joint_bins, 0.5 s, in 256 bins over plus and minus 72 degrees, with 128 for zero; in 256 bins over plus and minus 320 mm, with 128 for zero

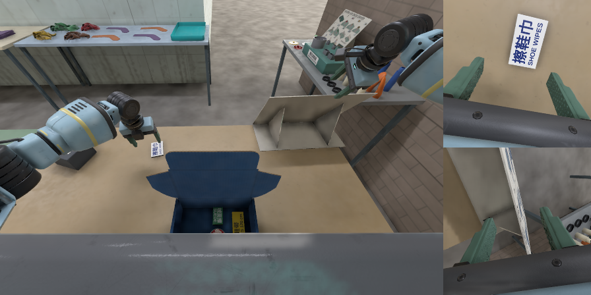R joints 97 50 -76 73 75 -73 -71, 641 -400 1135, 51 3 -86, 86 6 51, 60. L joints 76 38 -74 70 66 -78 45, 584 313 916, 17 3 -98, 23 -97 2, 85. Torso joints 512. Base. Head 0 49. Camera 97 0 1434, 66 0 -75, 0 -100 0

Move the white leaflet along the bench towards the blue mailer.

123 123 128 119 127 135 124 138 128 128 128 128 128 128 128 198 128 128 128 128 128 128
